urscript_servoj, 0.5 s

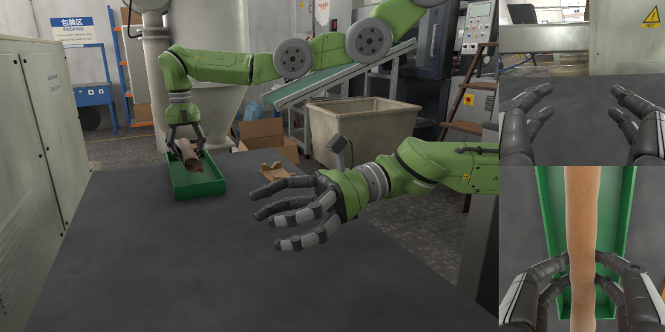R joints 25 46 22 29 139 120 -68, 624 -452 73, -1 0 -100, -100 -3 0, 20, tips 18 -17 146, 18 19 146, -18 18 146, -18 -18 146. L joints -29 -48 58 80 100 37 -30, 546 80 120, 99 2 -17, 1 -100 -5, 79, tips 18 48 147, 18 -48 147, -18 -48 146, -18 48 147. Torso joints 734. Base. Camera 675 510 358, -22 -92 -33, -97 25 -5
servoj([0.4371, 0.8065, 0.3809, 0.5099, 2.4249, 2.1006, -1.1858]) # right
rq_move(214) # right
set_thumb([0.018, -0.017, 0.146]) # right
set_index([0.018, 0.019, 0.146]) # right
set_middle([-0.018, 0.018, 0.146]) # right
set_ring([-0.018, -0.018, 0.146]) # right
servoj([-0.5062, -0.8314, 1.0068, 1.4047, 1.7505, 0.6374, -0.5151]) # left
rq_move(94) # left
set_thumb([0.018, 0.048, 0.147]) # left
set_index([0.018, -0.048, 0.147]) # left
set_middle([-0.018, -0.048, 0.146]) # left
set_ring([-0.018, 0.048, 0.147]) # left
set_torso([0.734])
set_base([0.000, 0.000, 0.0000])

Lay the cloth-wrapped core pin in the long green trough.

servoj([0.4347, 0.7815, 0.3192, 0.5375, 2.4745, 2.0021, -1.1289]) # right
rq_move(244) # right
set_thumb([0.018, 0.012, 0.131]) # right
set_index([0.018, -0.021, 0.123]) # right
set_middle([-0.018, -0.022, 0.122]) # right
set_ring([-0.018, 0.020, 0.124]) # right
servoj([-0.5060, -0.8336, 1.0054, 1.4078, 1.7486, 0.6366, -0.5123]) # left
set_base([0.000, 0.000, 0.0001])
